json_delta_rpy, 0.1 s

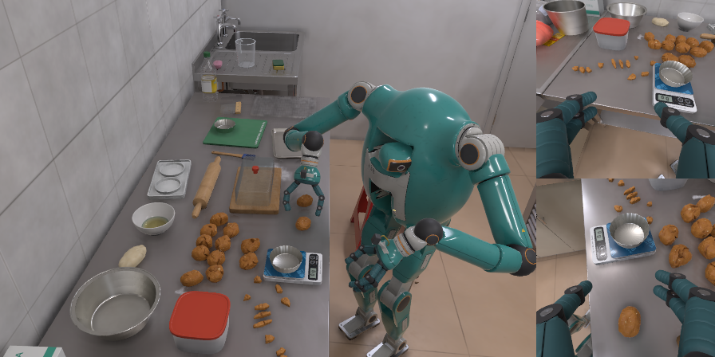R 420 -88 131, 46 38 -80, 65 -76 1, 86, tips 0 -56 146, 12 48 146, -12 46 146. L 493 241 151, 66 -42 -62, -54 -84 1, 79, tips 0 49 146, 12 -47 146, -12 -48 147. Base. Camera 1184 850 1078, -46 -69 -56, -83 56 -1

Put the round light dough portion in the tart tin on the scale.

{"right": {"position": {"x": -9.3, "y": -9.5, "z": -5.0}, "rotation": {"roll": -2.3, "pitch": 2.5, "yaw": 1.0}, "grip": 0.59, "thumb": {"thumb_x": 0.0, "thumb_y": 2.8, "thumb_z": 0.9}, "index": {"index_x": 0.0, "index_y": 3.2, "index_z": 3.7}, "middle": {"middle_x": 0.0, "middle_y": -4.6, "middle_z": -4.5}}}
